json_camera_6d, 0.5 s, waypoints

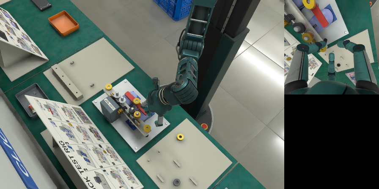R 55 86 1021, -8 52 85, 93 34 -13, 37, tips 0 -27 152, 23 13 152, -23 13 152. Base. Camera 1051, 3 -50 -86
{"arm": {"position": [0.055, 0.086, 1.021], "rotation": [0.357, -0.783, 0.510, 0.931, 0.342, -0.126], "gripper": 0.037, "thumb": [0.000, -0.027, 0.152], "index": [0.023, 0.013, 0.152], "middle": [-0.023, 0.013, 0.152]}, "base": [0.000, 0.000, 0.000]}

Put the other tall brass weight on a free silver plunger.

{"arm": {"position": [0.167, 0.161, 1.058], "rotation": [0.076, -0.859, 0.506, 0.997, 0.082, -0.010], "gripper": 0.037, "thumb": [0.000, -0.027, 0.152], "index": [0.023, 0.013, 0.152], "middle": [-0.023, 0.014, 0.152]}, "base": [0.000, 0.000, 0.000]}
